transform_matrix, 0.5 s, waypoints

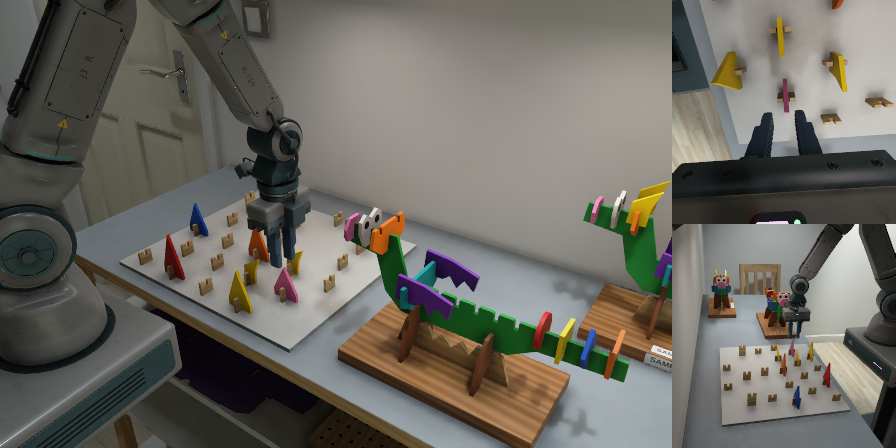R 422 -124 105, -1 0 -100, 100 -6 -1, 24. Base. Camera -261 -702 653, 73 49 -48, 55 -83 -2
matrix: 0.064 0.998 -0.007 0.422 0.998 -0.064 0.002 -0.124 0.001 -0.007 -1.000 0.105; gripper: 0.024
base: 0.000 0.000 0.000

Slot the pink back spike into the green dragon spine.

matrix: 0.064 0.998 -0.002 0.427 0.998 -0.064 0.003 -0.123 0.003 -0.002 -1.000 0.061
